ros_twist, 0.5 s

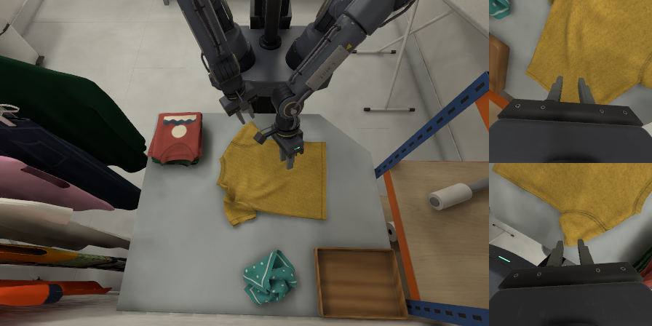R 315 -84 93, 5 27 -96, 52 -83 -21, 28. L 486 45 101, 30 11 -95, -85 -42 -31, 30. Base. Camera 829 -65 817, -42 -3 -91, -3 100 -2

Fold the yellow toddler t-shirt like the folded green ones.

right_twist: {linear: {x: -0.014, y: 0.029, z: -0.021}, angular: {x: -0.27, y: -0.01, z: 0.40}}
right_gripper: {position: 0.028}
left_twist: {linear: {x: -0.088, y: 0.135, z: -0.035}, angular: {x: -0.03, y: 0.31, z: -0.50}}
left_gripper: {position: 0.030}
cmd_vel: {linear: {x: 0.000, y: 0.000}, angular: {z: 0.000}}
